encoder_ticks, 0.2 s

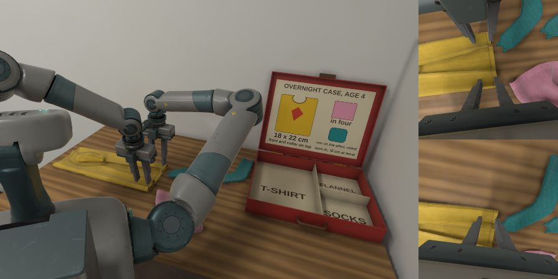R joints 129 49 -124 110 -67 80 88, 551 -305 42, 0 0 -100, -59 -80 0, 37. L joints 137 -15 -115 97 128 -49 56, 447 -228 42, 16 -12 -98, -60 -80 0, 35. Torso joints 457. Base. Camera -365 -150 651, 81 -33 -48, -34 -94 6
3518,2605,639,3297,1281,2958,3046,37,3609,1875,736,3154,3510,1487,2683,35,457,0,0,2048

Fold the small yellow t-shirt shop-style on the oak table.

3513,2604,638,3298,1277,2954,3047,37,3606,1871,732,3156,3506,1493,2686,35,457,0,0,2048
